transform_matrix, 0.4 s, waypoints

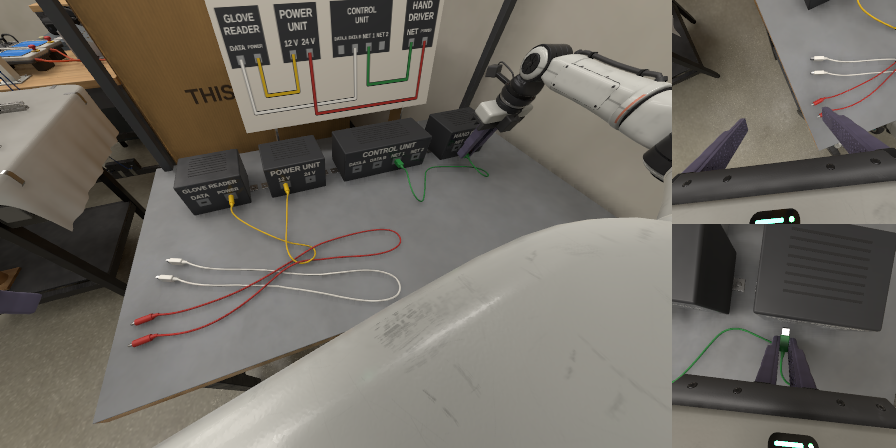R 469 -670 49, 26 -5 -96, -18 -98 0, 15. L 435 325 172, 24 -11 -97, -42 -91 0, 128. Base. Head -29 52. Camera 136 -36 454, 54 -29 -79, -48 -88 0
right matrix: 0.949 -0.176 0.261 0.469 -0.169 -0.984 -0.048 -0.670 0.265 0.002 -0.964 0.049; gripper: 0.015
left matrix: 0.875 -0.423 0.235 0.435 -0.408 -0.906 -0.113 0.325 0.261 0.003 -0.965 0.172; gripper: 0.128
base: 0.000 0.000 0.000
head: -0.499 0.908

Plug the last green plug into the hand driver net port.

right matrix: 0.952 -0.171 0.255 0.479 -0.165 -0.985 -0.045 -0.672 0.259 0.000 -0.966 0.048; gripper: 0.008
left matrix: 0.875 -0.422 0.237 0.435 -0.407 -0.907 -0.112 0.326 0.263 0.002 -0.965 0.172
base: 0.000 0.000 0.001
